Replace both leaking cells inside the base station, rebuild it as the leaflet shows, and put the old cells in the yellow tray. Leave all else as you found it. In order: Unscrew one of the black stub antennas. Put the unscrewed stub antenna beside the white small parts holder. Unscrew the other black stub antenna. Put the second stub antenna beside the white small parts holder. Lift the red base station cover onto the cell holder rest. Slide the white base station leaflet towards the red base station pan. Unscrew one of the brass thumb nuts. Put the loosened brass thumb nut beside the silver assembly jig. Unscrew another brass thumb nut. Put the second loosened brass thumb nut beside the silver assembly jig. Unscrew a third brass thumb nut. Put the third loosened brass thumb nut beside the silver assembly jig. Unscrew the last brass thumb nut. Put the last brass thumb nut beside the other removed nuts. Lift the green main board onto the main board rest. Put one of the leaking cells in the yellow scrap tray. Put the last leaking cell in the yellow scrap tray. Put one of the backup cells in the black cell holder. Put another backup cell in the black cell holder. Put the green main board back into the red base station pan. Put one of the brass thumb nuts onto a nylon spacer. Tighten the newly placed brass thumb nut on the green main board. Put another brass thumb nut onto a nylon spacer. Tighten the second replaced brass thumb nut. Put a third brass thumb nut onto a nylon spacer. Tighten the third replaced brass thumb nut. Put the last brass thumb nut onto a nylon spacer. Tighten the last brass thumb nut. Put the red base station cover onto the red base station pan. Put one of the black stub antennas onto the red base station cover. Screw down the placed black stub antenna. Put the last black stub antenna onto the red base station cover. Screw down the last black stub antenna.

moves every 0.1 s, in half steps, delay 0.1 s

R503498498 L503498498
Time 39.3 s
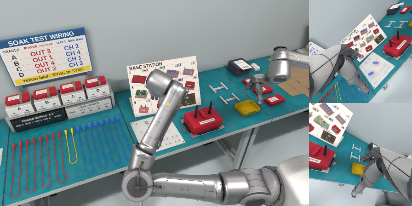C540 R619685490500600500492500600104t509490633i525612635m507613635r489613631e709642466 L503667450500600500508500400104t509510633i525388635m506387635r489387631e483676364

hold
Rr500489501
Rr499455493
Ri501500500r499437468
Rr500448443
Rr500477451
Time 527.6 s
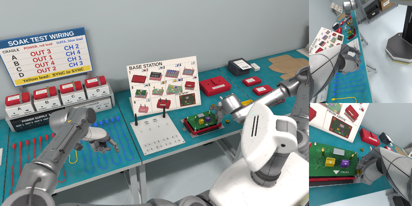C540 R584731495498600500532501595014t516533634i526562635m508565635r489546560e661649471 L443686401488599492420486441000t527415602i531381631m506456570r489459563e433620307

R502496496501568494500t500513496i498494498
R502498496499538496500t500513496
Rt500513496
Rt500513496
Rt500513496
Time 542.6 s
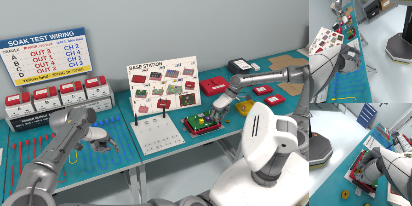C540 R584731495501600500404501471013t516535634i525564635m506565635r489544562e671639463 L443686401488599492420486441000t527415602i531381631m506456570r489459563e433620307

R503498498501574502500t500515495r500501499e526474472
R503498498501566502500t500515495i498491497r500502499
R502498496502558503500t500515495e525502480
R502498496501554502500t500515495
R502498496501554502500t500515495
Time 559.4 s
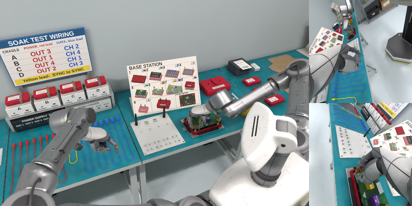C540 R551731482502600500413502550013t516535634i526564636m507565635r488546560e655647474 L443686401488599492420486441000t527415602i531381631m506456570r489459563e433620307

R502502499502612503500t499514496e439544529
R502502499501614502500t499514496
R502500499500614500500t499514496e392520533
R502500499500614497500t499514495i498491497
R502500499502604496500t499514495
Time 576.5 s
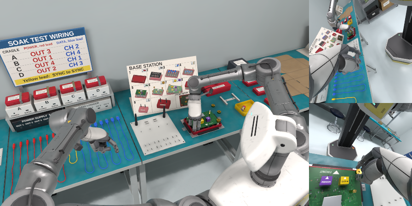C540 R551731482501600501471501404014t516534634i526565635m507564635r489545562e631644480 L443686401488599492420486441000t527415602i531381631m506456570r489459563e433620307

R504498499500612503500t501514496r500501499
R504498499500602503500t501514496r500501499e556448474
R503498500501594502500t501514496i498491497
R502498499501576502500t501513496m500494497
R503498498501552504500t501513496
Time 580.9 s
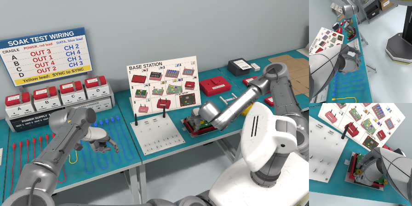C540 R551730482501600500467500594026t515529634i526571636m506571635r489545563e641651479 L443686401488599492420486441000t527415602i531381631m506456570r489459563e433620307

R504500499498388501500m500501500r500499506e595478467
R504500499498388501500r500499505
R503496500497390502500i500499500r500499504e537450476
R501494502498412504500
R501494502499442506500
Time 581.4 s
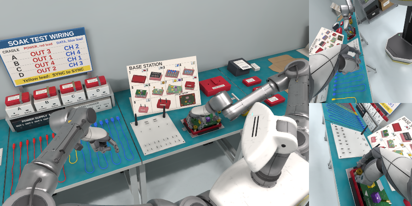C540 R551730481502600501404501528026t515530634i526571636m506572635r489544571e655642473 L443686401488599492420486441000t527415602i531381631m506456570r489459563e433620307

R501498502498462504500
R502498499498466501500
R500498497498466501500e447434500
R500498497499466498500e426420499
R502496506502468499500e426424496
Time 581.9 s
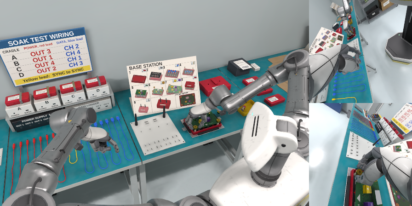C540 R551731482500600500400500495026t515530634i526571636m506572635r489544571e646628472 L443686401488599492420485441000t527415602i531381631m506456570r489459563e433620307

R501498502502472499500e447460500
R499498496502474499500e486510508
R499498493499472498500e513544513
R505498496499472498500
R503498498499472498500
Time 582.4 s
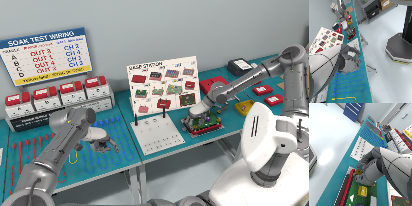C540 R551730482500600500405500470026t515530634i526571636m506572635r489544571e643629474 L443686401488599492420486441000t527415602i531381631m506456570r489459563e433620307

R502498499499472498500
R500500497500472500500
R502500499500464500500
R502500499500434500500
R502498499499406498500
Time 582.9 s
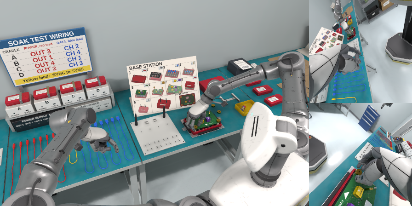C540 R551730482500600501421500438026t515530634i526571636m506572635r489544571e643639477 L443686401488599492420486441000t527415602i531381631m506456570r489459563e433620307

R500498500499392498500e416550529
R499498498499388498500
R499498498499388498500e398530518
R502500499500388497500
R502498499503388498500e404516506
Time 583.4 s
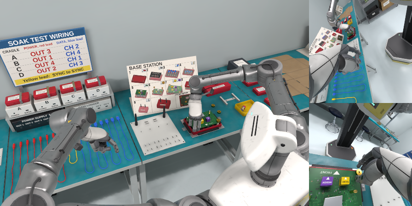C540 R551730482498600499509499400026t515530634i526571636m506572635r489544571e622649482 L443686401488599492420486441000t527415602i531381631m506456570r489459563e433620307

R502500499503388498500e410496499
R500498500503388498500
R500498500503398498500e438494495
R502500499503424498500
R503500500503452498500
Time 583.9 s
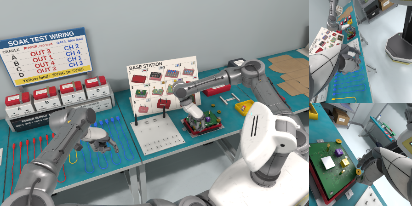C540 R551730481499600499583500445026t515530634i526571636m506572635r489544571e607648482 L443686401488599492420486441000t527415602i531381631m506456570r489459563e433620307

R503500500503478498500
hold
hold
R503498500500500500500
Ri500498500
R503500500t501504500i500495500m500496500
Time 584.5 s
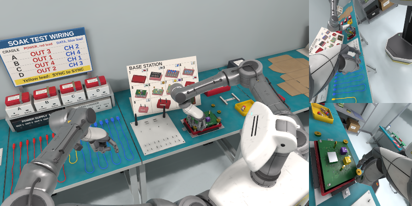C540 R551730482500600499588500453026t515530634i526571636m506572635r489544571e605648482 L443686401488599492420486441000t527415602i531381631m506456570r489459563e433620307

R504502499i500494500
Rt501504500i500494500m500495500
Rt500499500i500494500m500495500
Ri500499499m500495500
R503500500500502500500m500495500
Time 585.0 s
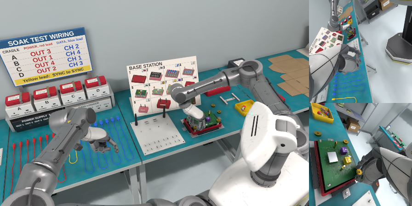C540 R551731482500600500588500453018t515531634i526564636m506565635r489544571e606648482 L443686401488599492420486441000t527415602i531381631m506456570r489459563e433620307

Rm500495500
Rt500505499i499496499m500499499
R500498500501510502500t501511498i499493499m500497498r500500498
R502498499501522502500t501516496i499492498m500495496r500500497
R503498500500540500500t501511497i499493498m500495497r500500497
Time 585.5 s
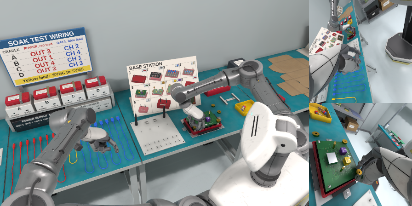C540 R551731482500600500584500446015t516532634i526564636m506564635r489544569e606649482 L443686401488599492420486441000t527415602i531381631m506456570r489459563e433620307

R503498500500558500500t500509497i499494498m500496498r500500497e514502502
R503498500500580500500t501510497m500495498r500500497
R504498499500598500500t501512497i498493498r500500497e550498502
R504498499500610503500t501514497i498492498m500494498r500501497
R504498499500612503500t501514496r500501497e577490498
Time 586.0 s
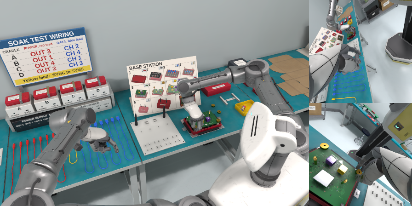C540 R551731482501600501526501403015t516532634i526563636m507563635r489544565e617648482 L443686401488599492420486441000t527415602i531381631m506456570r489459563e433620307

R506498501498612501500t501514496r500501497
R504498502498614501500t501514496r500501497e587478488
R504500499500614503500t501513496
R504500499501614502500t501513496i498492497r500501499e583460476
R506500501500606503500t501513496
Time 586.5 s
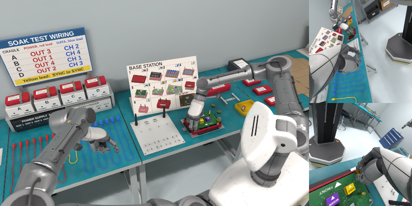C540 R551731482502600500432501427015t516533634i526564636m507564635r489546561e638641478 L443686401488599492420486441000t527415602i531381631m506456570r489459563e433620307

R506500501502596503500t501513496e542438473
R506500501502582503500t501512497i499491497
R504498499500558503500t501511497i499490497m499493497
R504498499500538503500t500511497e479446486
R504500499501526502500t501512497e474456490
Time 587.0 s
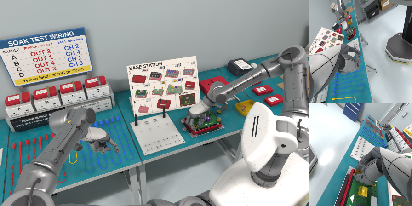C540 R551731482500600500402500482014t516533634i527564636m506563635r489546561e641625473 L443686401488599492420486441000t527415602i531381631m506456570r489459563e433620307

R504498499503524500500t501512496m500494497e498486494
R504500495500522500500t501512496
R505500494498522501500t501512496i497490496e551556506
R506498498501524502500t501513497m500495498e549558505
R506498498501526502500t501513497
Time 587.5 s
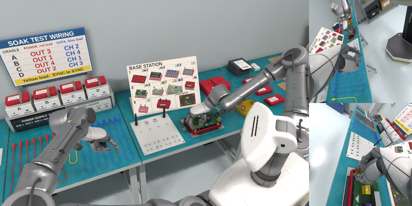C540 R551731482501600500400501502014t516533634i526564636m507563635r489546561e648631473 L443686401488599492420486441000t527415602i531381631m506456570r489459563e433620307

R503498498501526502500t501512497
R503500498500550500500t501512497
R503500498500582500500t501512497
R503498498501604502500t501512497e497564515
R503498498503612500500t501512497
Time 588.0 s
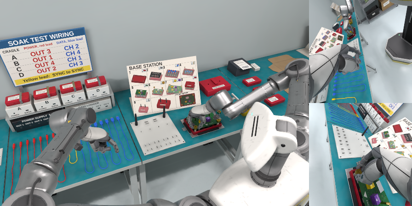C540 R551731482501600499417501555014t516533634i526564636m507564635r489546561e654646474 L443686401488599492420486441000t527415602i531381631m506456570r489459563e433620307

R500498497503612500500t501512497
R500500497503612500500t501512497e402528533
R500498497502612499500t501512497
R500498497500612497500t501513496
R500498497502598496500t501513496e395514518
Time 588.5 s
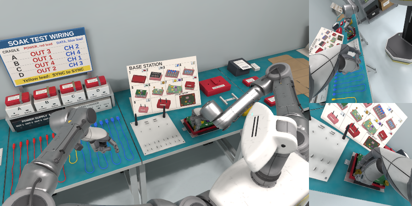C540 R551731482499600499503501600014t516533634i526563635m507563635r489546561e633653481 L443686401488599492420486441000t527415602i531381631m506456570r489459563e433620307

R500498497502576496500t501513496
R500498497502546496500t501513496
R502498496t501513496
Rt501513496
R502498496500500500500t501510498i499492498m500497499
